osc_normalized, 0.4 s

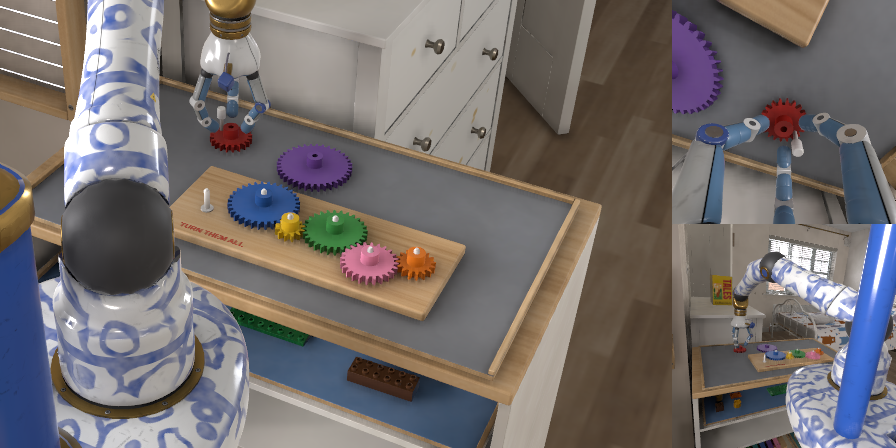R 643 195 49, -1 0 -100, 9 100 0, 39, tips 0 -28 146, 24 14 146, -24 14 146. Base. Camera -632 -518 963, 74 30 -61, 42 -91 5

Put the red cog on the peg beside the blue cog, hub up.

[-0.003, 0.002, -0.060, 0.010, -0.001, 0.077, 0.56, 0.000, 0.028, 0.000, -0.026, -0.013, 0.000, 0.019, -0.013, 0.000, 0.000, 0.000, 0.000]
